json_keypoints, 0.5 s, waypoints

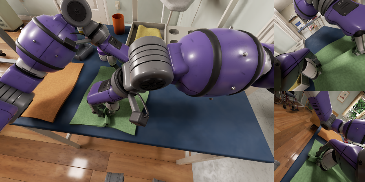R 336 115 18, 0 0 -100, 5 100 0, 0, tips 19 45 121, 28 58 126, 5 61 124, -13 56 122. L 493 104 17, 0 -1 -100, 5 100 -1, 0, tips 17 -48 120, 20 -63 126, 4 -63 124, -13 -59 121. Base. Head 8 56. Camera 198 10 354, 55 8 -83, 14 -99 0
{"right": {"points": [336.1, 114.5, 138.3, 335.6, 104.9, 18.3, 336.6, 124.9, 18.4], "thumb": [18.7, 44.6, 121.1], "index": [28.2, 58.0, 125.6], "middle": [4.7, 61.1, 123.9], "ring": [-12.8, 56.4, 122.1]}, "left": {"points": [492.8, 104.7, 137.2, 493.4, 113.9, 17.2, 492.4, 93.9, 17.3], "thumb": [17.5, -48.2, 119.5], "index": [20.2, -63.1, 125.7], "middle": [4.1, -62.9, 124.3], "ring": [-12.8, -59.1, 121.5]}, "base": [0.0, 0.0, 0.000], "head": [0.138, 0.978]}

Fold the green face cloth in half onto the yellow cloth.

{"right": {"points": [336.3, 114.1, 151.2, 335.0, 104.5, 31.1, 335.9, 124.5, 31.2], "thumb": [19.7, 69.4, 108.2], "index": [20.0, 37.5, 116.5], "middle": [4.7, 53.1, 120.9], "ring": [-12.8, 54.4, 121.1]}, "left": {"points": [492.5, 103.4, 152.1, 493.2, 114.3, 32.2, 492.2, 94.4, 32.0], "thumb": [19.3, -67.4, 109.3], "index": [19.8, -42.1, 117.2], "middle": [3.9, -54.2, 121.2], "ring": [-12.8, -57.3, 121.5]}, "base": [0.6, 0.1, 0.000], "head": [0.138, 0.975]}
